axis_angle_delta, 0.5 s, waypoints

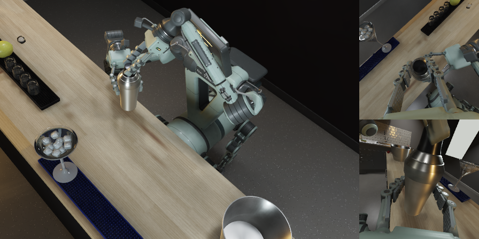R 504 -93 148, 44 88 -19, 89 -45 0, 72. L 505 -90 260, 49 -36 -79, -58 -81 1, 36. Camera 1031 506 998, -52 -35 -78, -69 71 14

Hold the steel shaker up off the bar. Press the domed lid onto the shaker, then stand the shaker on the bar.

right position: -0.1 -0.1 0.7; rotation: 0.80 -0.59 -0.12 1.1; gripper: 6.2
left position: -0.1 -0.1 -2.9; rotation: 0.53 0.81 -0.26 1.2; gripper: 0.0
